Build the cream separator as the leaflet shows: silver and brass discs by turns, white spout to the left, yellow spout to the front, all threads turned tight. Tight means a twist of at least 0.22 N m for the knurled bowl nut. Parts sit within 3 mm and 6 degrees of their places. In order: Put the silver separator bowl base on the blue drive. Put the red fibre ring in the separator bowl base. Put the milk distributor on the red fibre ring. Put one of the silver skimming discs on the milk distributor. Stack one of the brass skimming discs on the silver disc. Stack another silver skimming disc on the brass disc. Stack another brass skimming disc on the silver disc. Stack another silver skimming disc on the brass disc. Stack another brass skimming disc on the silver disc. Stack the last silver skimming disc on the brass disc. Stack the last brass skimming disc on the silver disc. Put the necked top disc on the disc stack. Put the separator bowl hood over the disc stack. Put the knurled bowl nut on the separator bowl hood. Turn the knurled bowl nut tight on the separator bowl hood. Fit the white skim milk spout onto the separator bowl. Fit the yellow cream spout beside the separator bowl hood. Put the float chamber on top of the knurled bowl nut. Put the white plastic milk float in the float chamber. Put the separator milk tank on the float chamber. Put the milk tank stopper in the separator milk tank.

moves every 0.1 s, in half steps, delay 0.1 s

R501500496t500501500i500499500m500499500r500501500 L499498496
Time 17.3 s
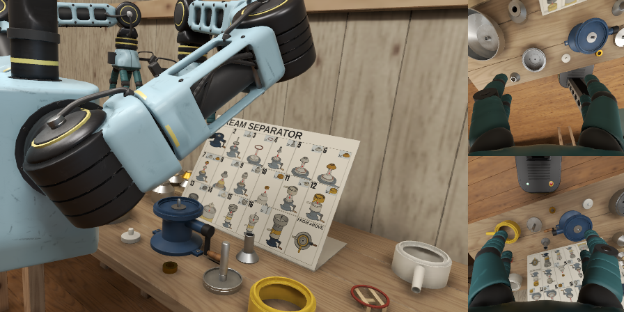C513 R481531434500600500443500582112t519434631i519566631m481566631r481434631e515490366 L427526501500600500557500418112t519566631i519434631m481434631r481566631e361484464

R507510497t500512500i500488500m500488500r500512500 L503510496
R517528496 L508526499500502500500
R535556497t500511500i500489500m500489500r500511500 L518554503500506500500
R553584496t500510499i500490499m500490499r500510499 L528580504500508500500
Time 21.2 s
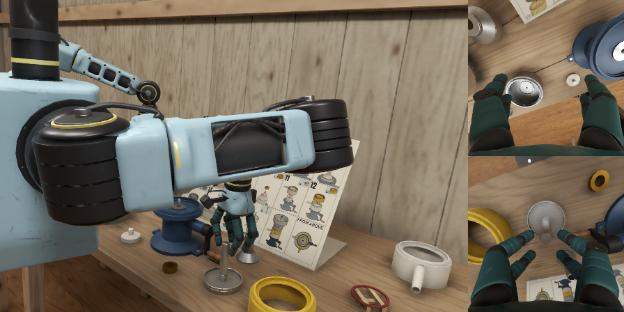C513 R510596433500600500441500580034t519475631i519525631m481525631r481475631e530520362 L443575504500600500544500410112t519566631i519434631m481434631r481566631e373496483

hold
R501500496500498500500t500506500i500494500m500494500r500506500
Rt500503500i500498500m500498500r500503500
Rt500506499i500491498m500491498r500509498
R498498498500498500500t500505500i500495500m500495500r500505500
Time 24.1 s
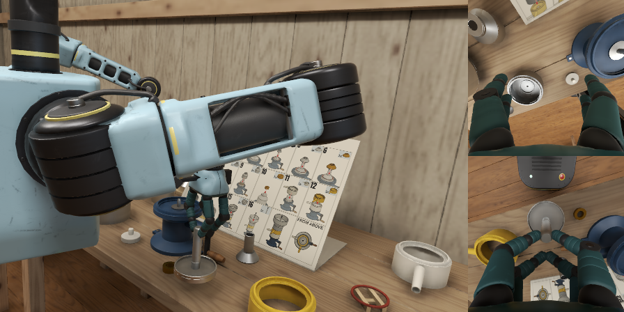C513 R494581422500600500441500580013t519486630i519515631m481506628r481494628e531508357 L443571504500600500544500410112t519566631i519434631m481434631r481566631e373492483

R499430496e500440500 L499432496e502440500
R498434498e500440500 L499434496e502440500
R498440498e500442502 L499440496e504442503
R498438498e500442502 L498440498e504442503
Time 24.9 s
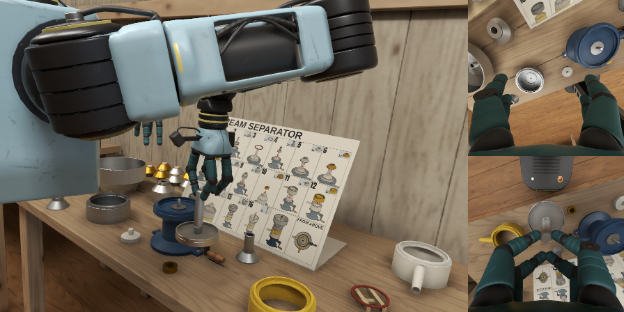C513 R494561422500600500441500580013t519486630i519515631m481506628r481494628e531488357 L443551504500600500544500410112t519566631i519434631m481434631r481566631e373472483

R498468498e499464504 L499468496e505460505
R498482498
hold
hold
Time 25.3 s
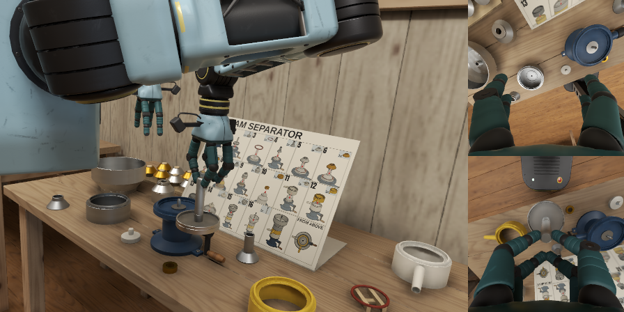C513 R494555422500600500441500580013t519486630i519515631m481506628r481494628e531481357 L443545504500600500544500410112t519566631i519434631m481434631r481566631e374465483

hold
hold
B501501501
B507505507
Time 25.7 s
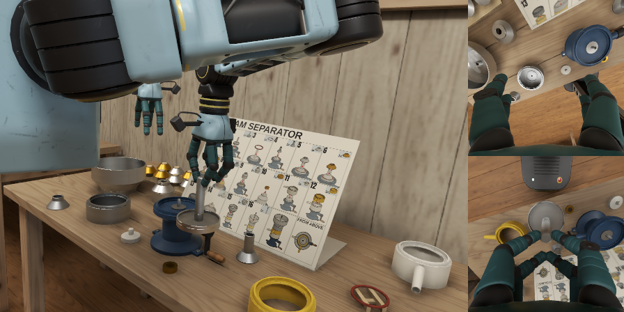C513 R494555422500600500441500580013t519486630i519515631m481506628r481494628e531481357 L443545504500600500544500410112t519566631i519434631m481434631r481566631e373465483

B517512517
B529520528
B538528536
B544533543
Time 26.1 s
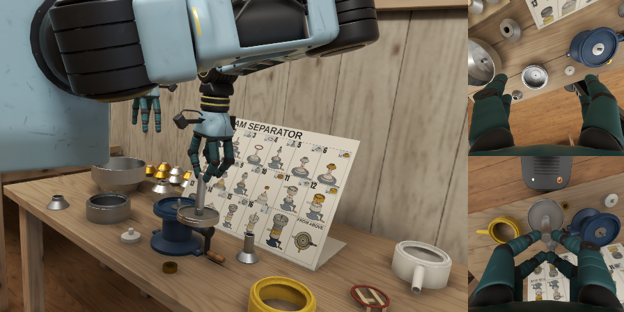C513 R494554432500600501437499578013t519486630i519515631m481506628r481494628e534481371 L440544511500600501548501412112t519566631i519434631m481434631r481566631e371465489

B548536547
B548536547
B545534545
B540530539
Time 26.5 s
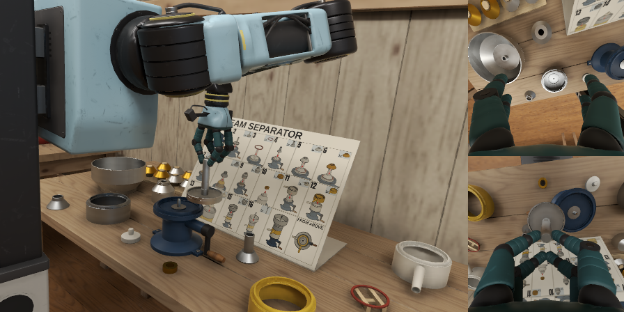C513 R493555463500600500428500570013t519486630i519515631m481506628r481494628e540481410 L430545536500600500558500419112t519566631i519434631m481434631r481566631e363465505

L499494492 B532523531
B522515521
B510507510
hold
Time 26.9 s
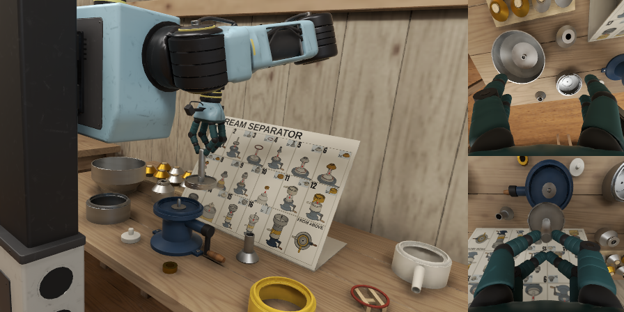C513 R488555491500600500421500561013t519486630i519515631m481506628r481494628e541481438 L416545556500600500567500426112t519566631i519434631m481434631r481566631e355465515

hold
hold
hold
hold
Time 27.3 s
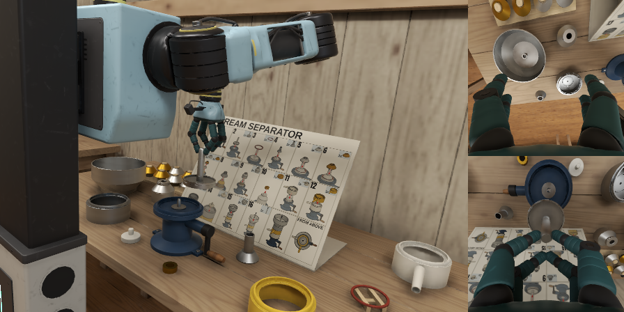C513 R488554490500600500420500561013t519486630i519515631m481506628r481494628e541481439 L416544554500600501568501426112t519566631i519434631m481434631r481566631e355465516

hold
hold
hold
R487494480
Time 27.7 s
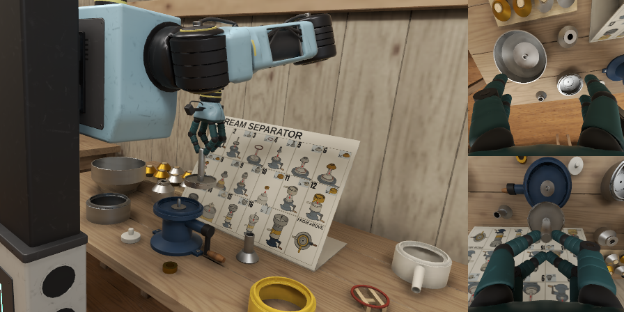C513 R488555492500600500420500561013t519486630i519515631m481506628r481494628e541481439 L416545556500600500568500426112t519566631i519434631m481434631r481566631e355465516

R471494463
R448498438
R435504420
R440524427e488498514 L499498496
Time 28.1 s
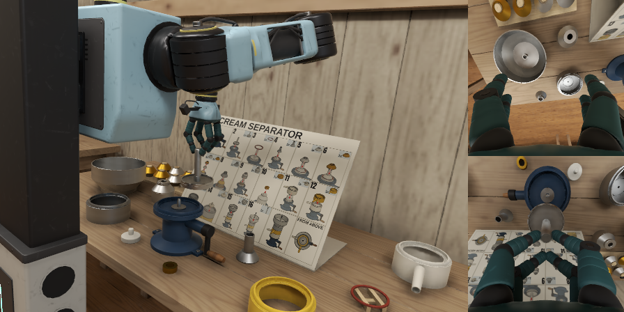C513 R484555487500600500420500561013t519486630i519515631m481506628r481494628e541481439 L416545556500600500568500426112t519566631i519434631m481434631r481566631e355465516

R457540445
R478540471
R492528487
hold
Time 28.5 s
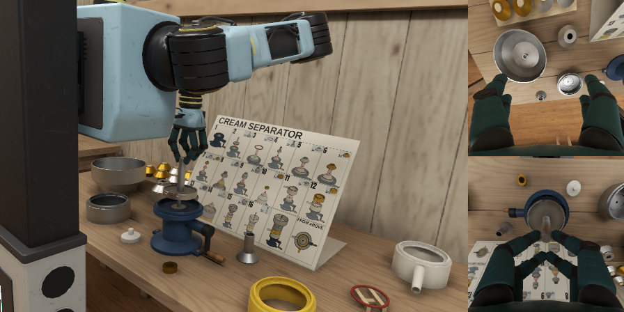C513 R476560478500600500420500561013t519486630i519515631m481506628r481494628e539481441 L416545555500600500568500426112t519566631i519434631m481434631r481566631e355465516

hold
hold
R499498496
hold
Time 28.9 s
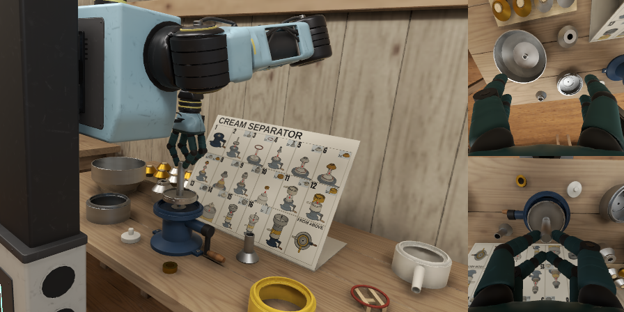C513 R476562477500600500420500561013t519486630i519515631m481506628r481494628e539482442 L416545556500600500568500426112t519566631i519434631m481434631r481566631e355465516

hold
hold
R498492498
R498488500
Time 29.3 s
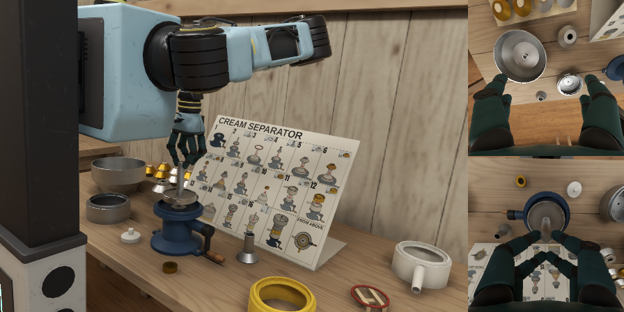C513 R476562477500600500420500561013t519486630i519515631m481506628r481494628e539482442 L416545556500600500568500426112t519566631i519434631m481434631r481566631e355465516

R498488500t500511496i500480491
hold
hold
hold
